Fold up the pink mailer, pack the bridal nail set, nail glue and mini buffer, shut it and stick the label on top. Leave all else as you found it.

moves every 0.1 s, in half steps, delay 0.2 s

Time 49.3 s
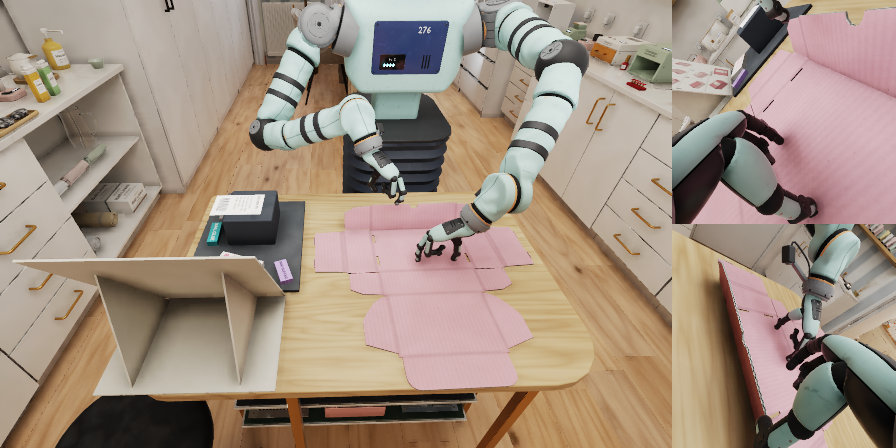C540 R523621424501600497569497428039t512504596i513574597m505537562e442601475 L554639390500600499600500507045t510499603i513420604m505463562e609550436

R412508522502464500500e429458554
R412512520502464500500e439456553
R426510516502468502500
R463504507
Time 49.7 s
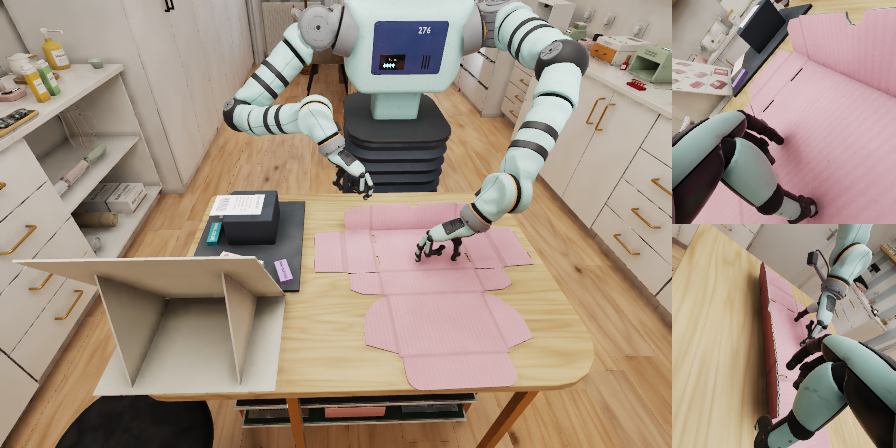C540 R503623429501600499586499449039t512504596i513574597m505537562e427592487 L554639390500600499600500507045t510499603i513420604m505463562e609550436

R492500501502496500500 Li502509501
Lt503491500
hold
R502510496500502500500
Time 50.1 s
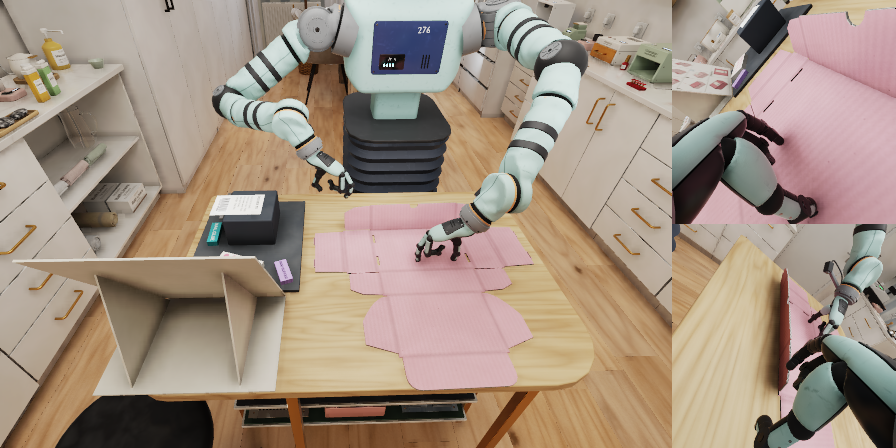C540 R496624430501600499591499459039t512504596i513574597m505537562e424589490 L554639390500600499600500507045t511499603i513420604m505463562e609551436

R505536484500506500500 Lt503491500i501508501
R511546471500516500500
R518526459500536502500
R526508456500552502500e539540487
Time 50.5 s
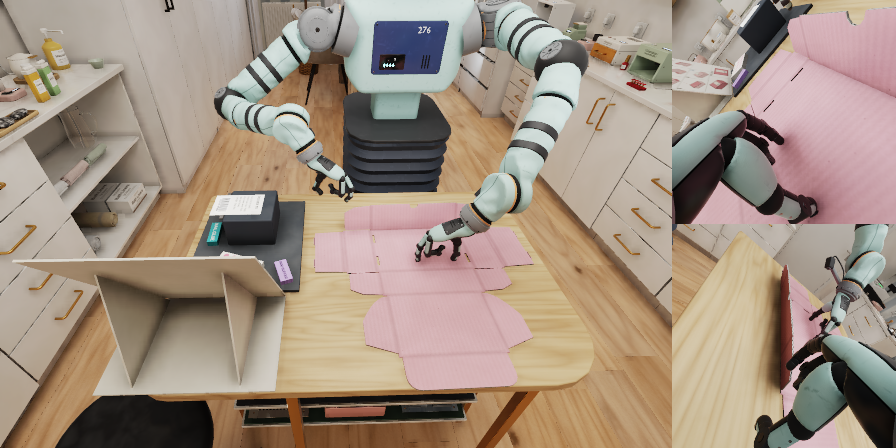C540 R497629428501600500589499455039t512504596i513574597m505537562e427593490 L554639390500600499600500507045t511499603i513420604m505463562e609551436

R536508459500560502500i499507501e553550487
R547512464502562502500i499510502e566554482
R561512473502560502500i500510502e578556479 Li503507502
R568506480502558502500t500502500i501501500e590556476
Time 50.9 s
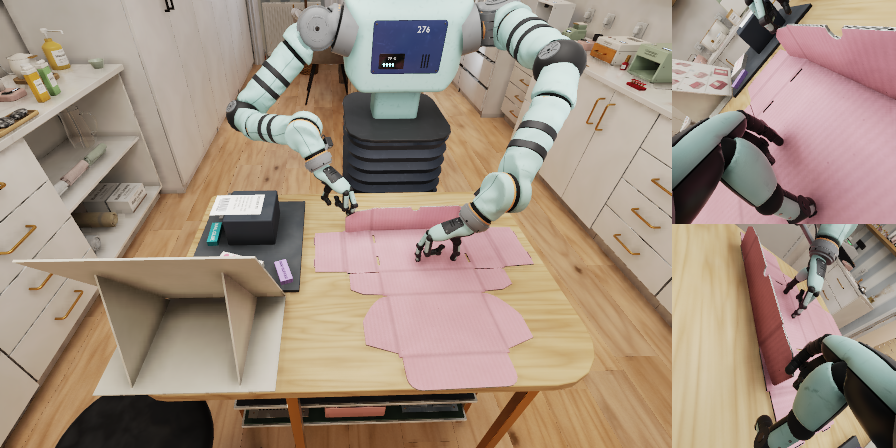C540 R502630419501600499565498424037t512504596i512571596m505537562e438603486 L554639390500600499600500507044t510499603i512421604m505463562e609551436

R575500488500558502500t500506500i501494499m500500499e604552479 Li502506502
R571500494500548502500t501512499i502486497m500500497e602542485
R549500494498524500500t501519497i502480495
R528502496t501517497i502484496m500500497 Lt502493501i501507501
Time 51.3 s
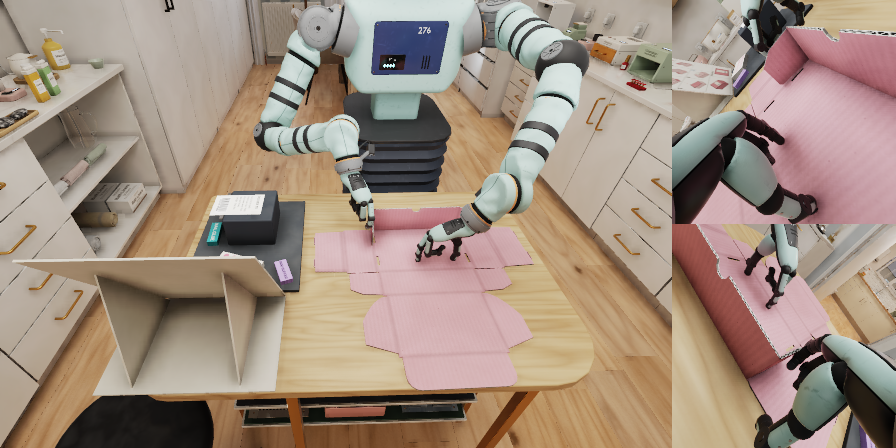C540 R517632416501600500527500404035t512507596i513572597m505537562e459614482 L554639390500600499600500507043t512497603i513420605m505463562e609551436

R520502496t502518494i503484493m500500497
R518500496t502513491i502491492 Lt502494501
R516498497t502507493i501496495m500500497 Li501506500
R516496499t502505495i500501500
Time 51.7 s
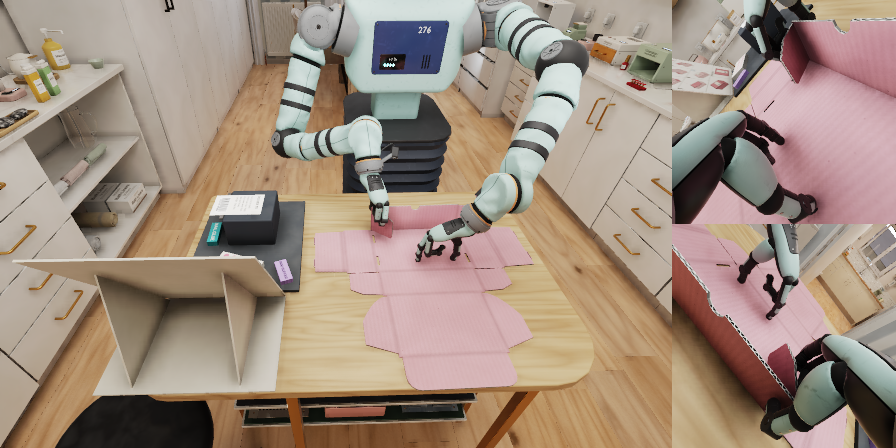C540 R524633415501600499521499402009t513523593i515552591m505537558e464615481 L554639390500600499600500507044t511498603i513421605m505463562e609551436

R514496501t500492500i498512505m500498504 Li501505500
R514498503t500493501i498509504m500498506
R512498503t500493501m500498506 L503522506i501504501
R510498505t501500501i500499501m500501505 Li502504501
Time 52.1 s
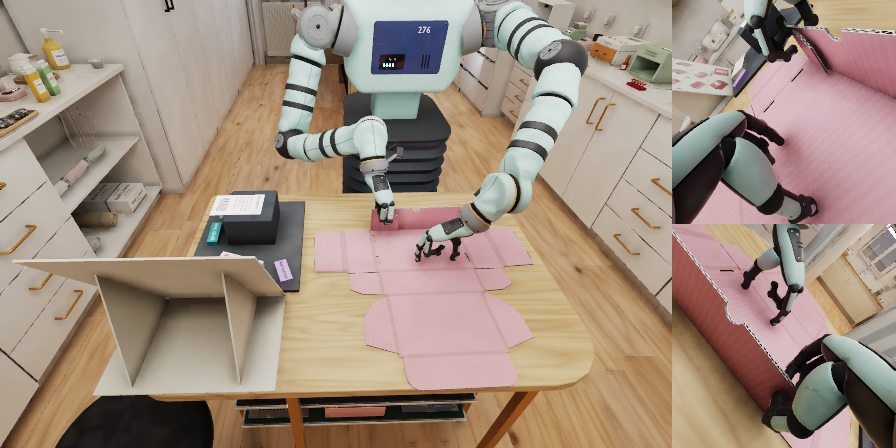C540 R527633416501600499521499402014t514520590i515557591m505536560e466615480 L554639390500600500600500507044t511499603i513421604m505463562e609550436

R510498505t501502500
R508500505t500499500i500496500m500501501 Lt502493501i502504501
R505500506t500504499i501497499m500500498
R505498506t500511497i501492496
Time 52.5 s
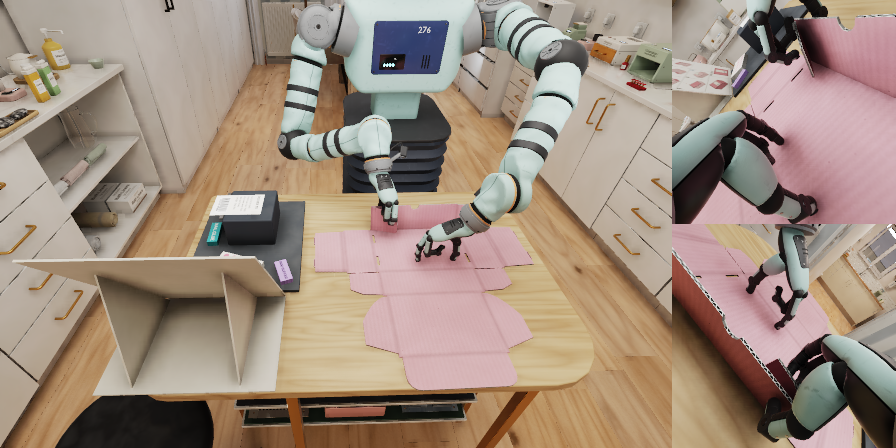C540 R529633417501600499521499402015t514518591i514556592m505536564e468616481 L554639390500600499600500507044t511498604i513420604m505463562e609550436

R506498505t502519493i503486492m500500497 Li501503501
R504498504t502517493
R502496504t501507497i500497499m500500499 Lt501494501
R500492504t500496501i499507503m500500501
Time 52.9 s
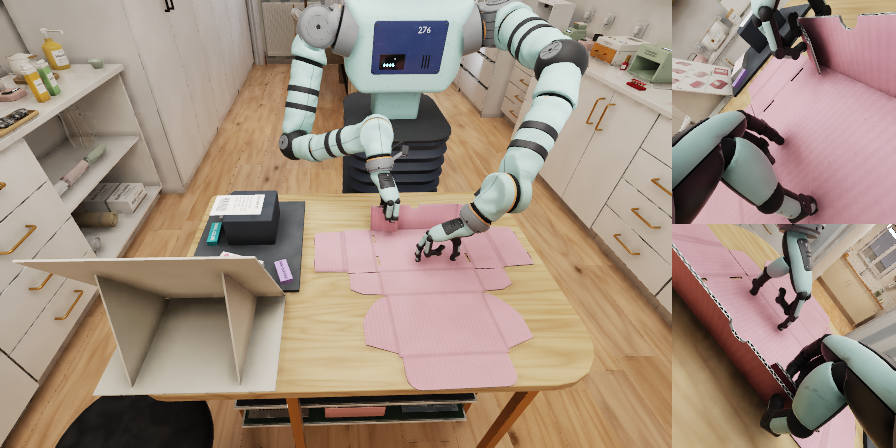C540 R529633418501600499521499402002t514527589i516548587m505536562e468616482 L554639390500600499600500507044t511498604i513420604m505463562e609550436

R498482504t499489503i497513504
R490466501502498502500t499492502i498511504
R476448494500490502500t499488501i498512501
R460448480500480500500t497487499i499511500 Lt501494500
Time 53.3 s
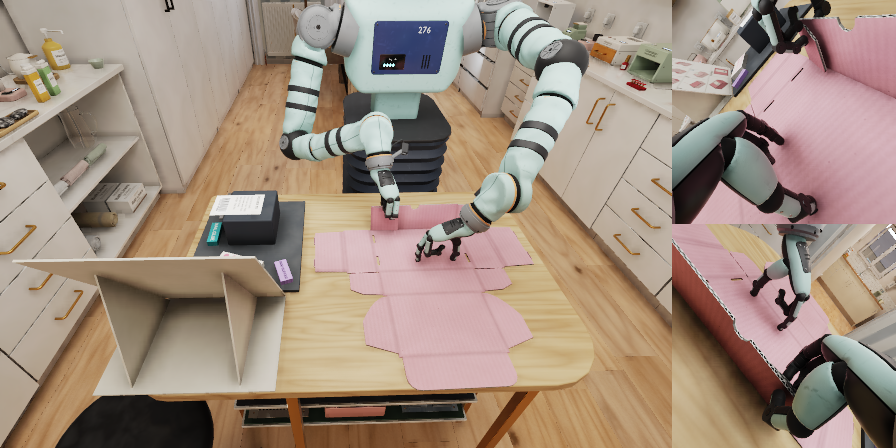C540 R529630419501600499521499402012t514522591i514556591m505537562e469616481 L554639390500600499600500507043t511498604i513420605m505463562e609550436

R443468463502468500500t498491499i499508499 Li501502500
R438488446500460500500t500496500
R445498435498456498500t501500500 Li502502501
R460502430496452496500t501501500i500499500
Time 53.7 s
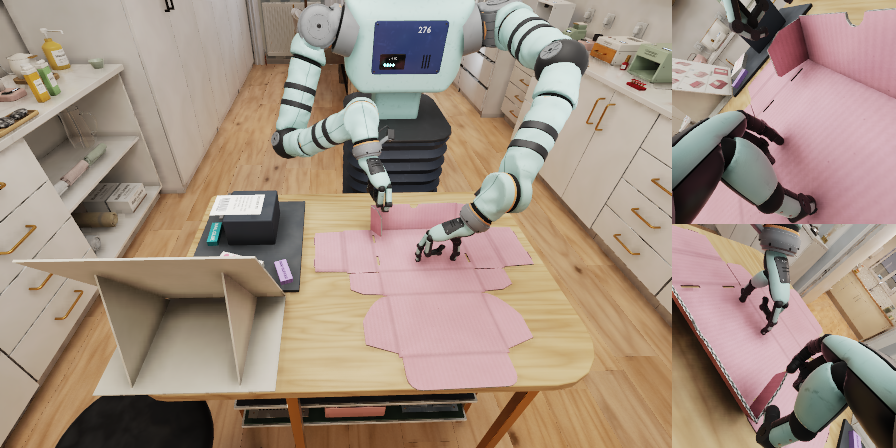C540 R519622413500600499540499408029t512510591i513568591m505536562e457610476 L554639390500600499600500507043t511498603i512420604m505463562e609550436

R474506425495448494500i500499500
R481510422493448493500 Lt501495501
R485516422493448493500
R488524427493448493500
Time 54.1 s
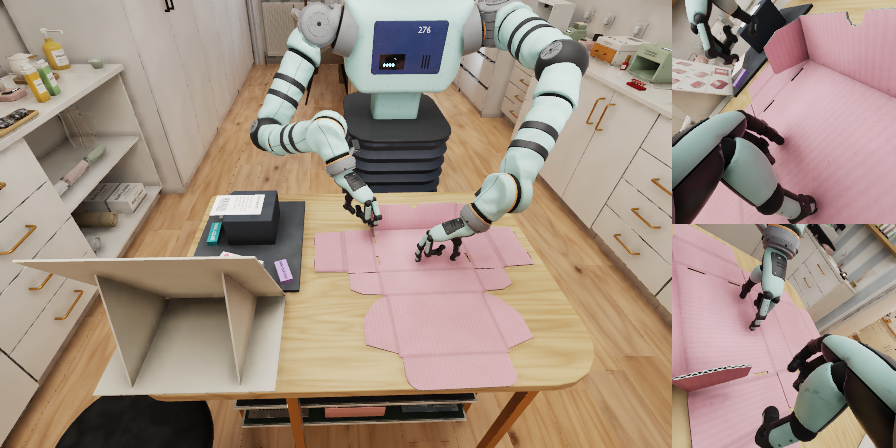C540 R511623395505600497574494433028t513511591i513567591m505537562e451601468 L554639390500600499600500508043t511497603i513420605m505463562e609550436

R496534431495448494500 Li501502500
R503544438497450494500
R508552449496452496500
R510552457498458498500 Li501501500
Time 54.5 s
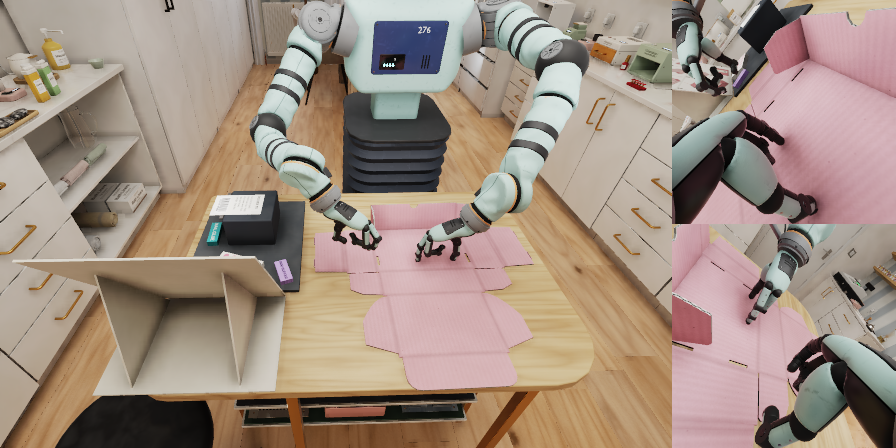C540 R509629381511599496592488464028t513511591i513567591m505536562e460594455 L554639390500600499600500508044t511498604i513420605m505463562e609550436

R510534475498472500500
R506512495 Lt501495501
Li501501501
Li501501501
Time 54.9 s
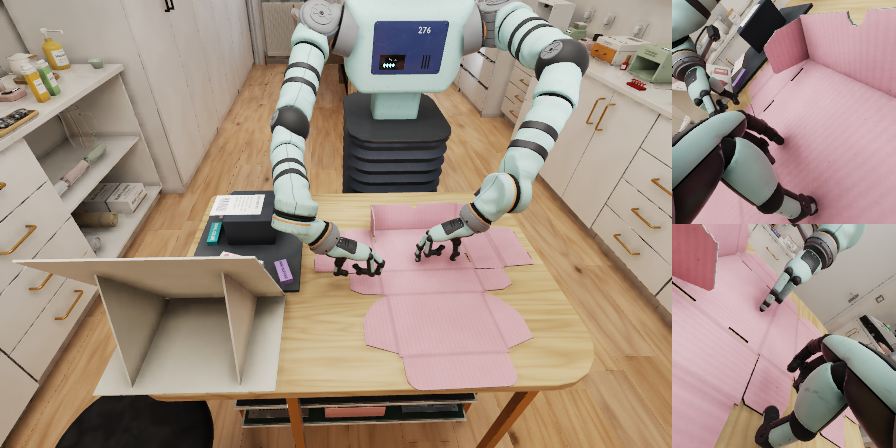C540 R511638374515599498598485489028t513511591i513567591m505536562e472586445 L554639390501600500600500507044t511498604i513420604m505463562e609550436

hold
hold
R500510500 Li501500500
R500518500
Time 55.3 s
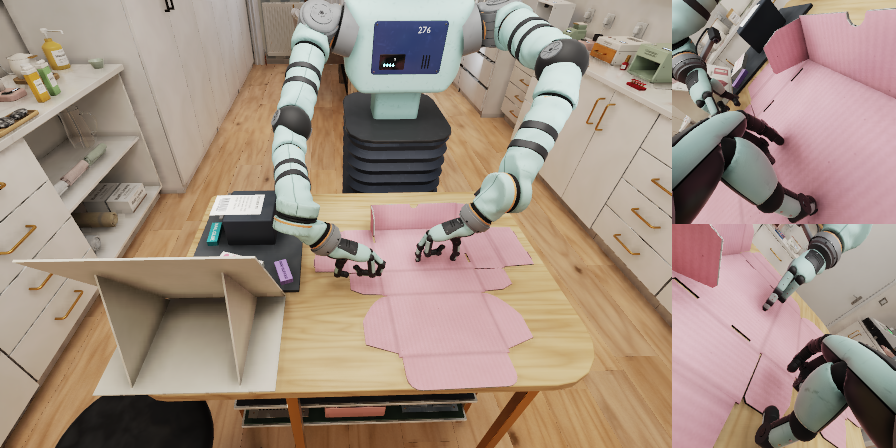C540 R511638374514599497598486489028t513511591i513567591m505536562e472586445 L554639390500600500600500507043t511498604i513420605m505463562e609550436

R500520500
R498518502 Lt501496500
R500510502
R502506500
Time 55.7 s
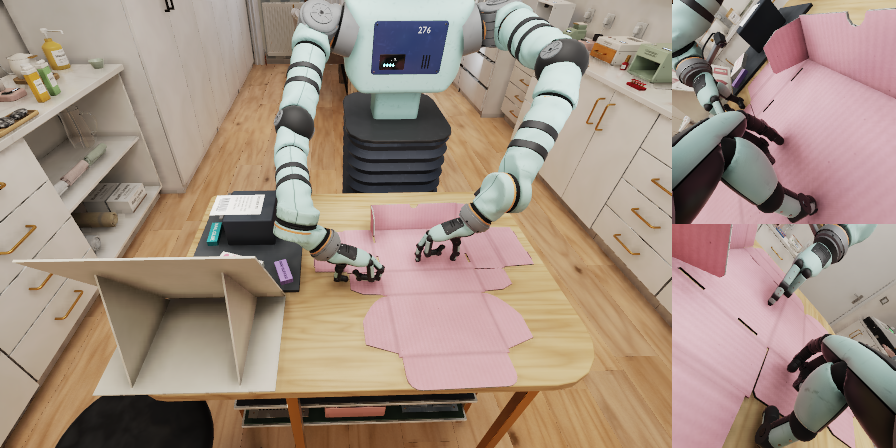C540 R510642374514599497598486489028t513511591i513567591m505536562e474586445 L554639390501600499600499507043t511498604i513420604m505463562e609550436

R508504501 Li502500501
R514504501
R518504502 Lt501496501
R518504502
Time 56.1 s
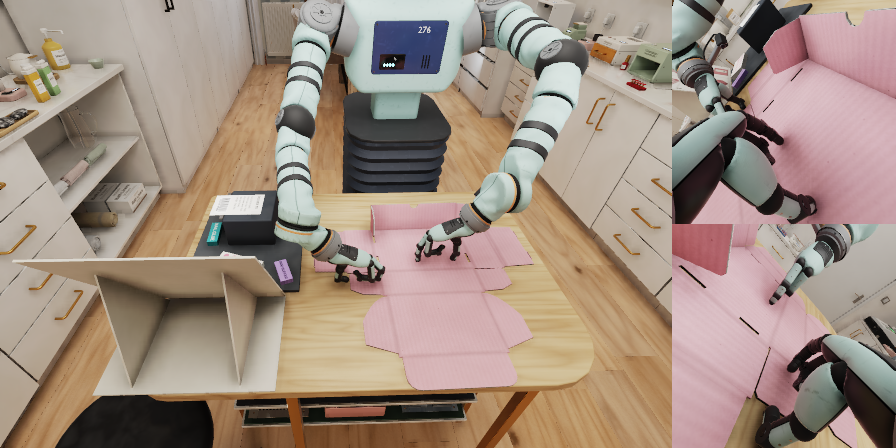C540 R512642374513599497598486489028t513511591i513567591m505536562e474586445 L554639390500600499600500507044t511498603i512420605m505463562e609550436

R514504501
R512502501 Lt501496501
R512498501t501503499 Li502498500
R510492501
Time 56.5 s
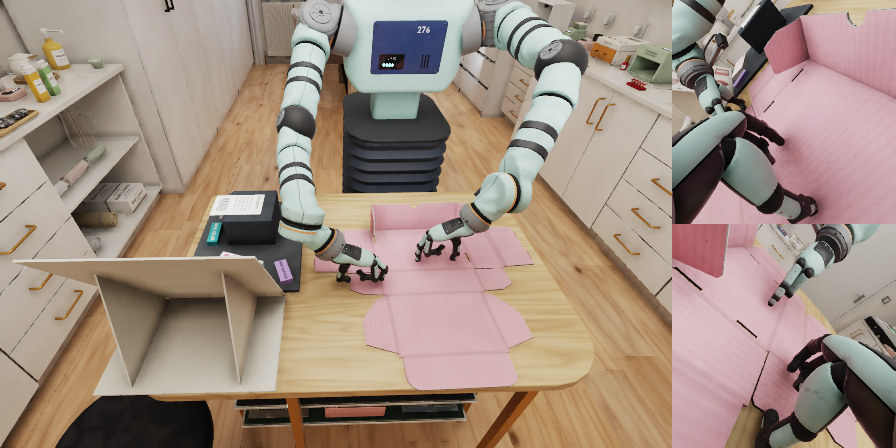C540 R513642374513599497599487489031t512508591i513567591m505536562e475586445 L554639390500600499600500508044t511499604i513421605m505463562e610551436

R512486501t501505498
R512482501 Li501497500
R514480501t502506497 Li501497499
R518478502t502506497
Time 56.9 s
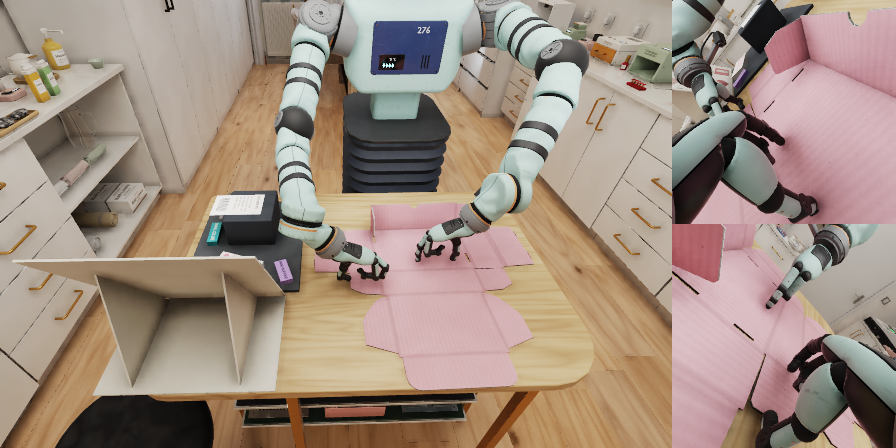C540 R513640374513599497598486489031t512508592i513567591m505536562e473587445 L554639390500600499600500508044t511499604i513421605m505463562e610550436

R522478502t502507497 Li501496499
R526478502
R530478503
R534480503t501503498i500497500 Li501495500
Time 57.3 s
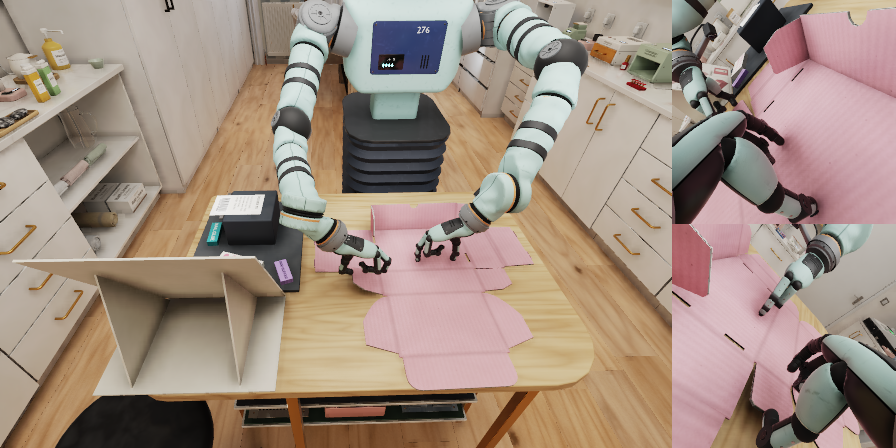C540 R514635375513599497599487489030t512509591i513567591m505536562e472587446 L554639390500600499600500508044t511499604i513421604m505463562e610550436

R542484504t501505499i500496499m500500499
R548490504t501504500m500500498 Li502494500
R552502504i500498500
R554514503t502506500i501497500m500500498
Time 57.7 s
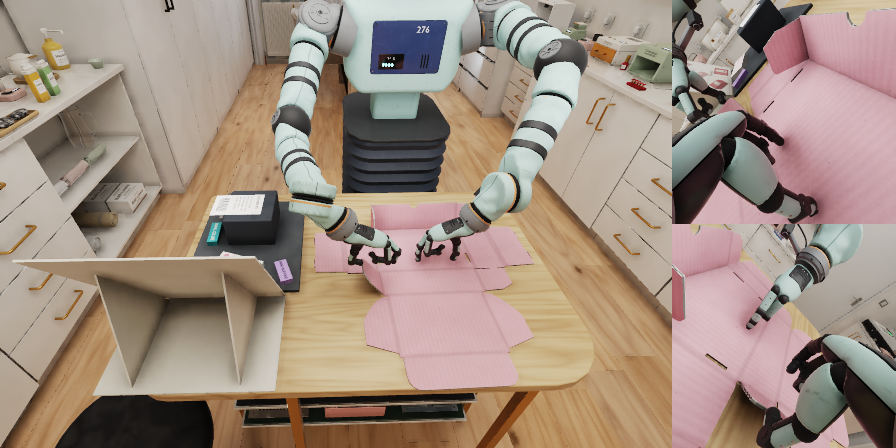C540 R520628375513599497599487489026t511511590i513564590m505537561e473586445 L554639391500600499600500507045t510499604i513419604m505463562e609551436

R552528503t502506500i500496500m500500498
R544540502t502504500i500495499 Lt503495501i501500500
R538546501t502499501i501495499 Li500502500
R536530499t501502500m500500499 Lt503496501i500503500
